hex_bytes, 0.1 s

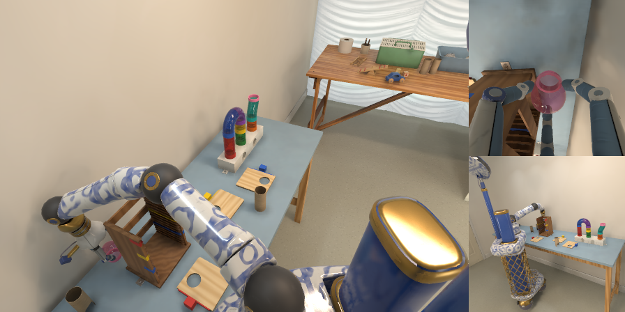R -451 811 494, 18 98 11, -46 -2 89, 50, tips 0 -31 146, 30 18 146, -29 17 146. Base. Camera 903, -3 65 76, 100 5 0

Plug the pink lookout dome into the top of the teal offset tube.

7AE80A6D4800800800BF9800800800800800800800800800800800800
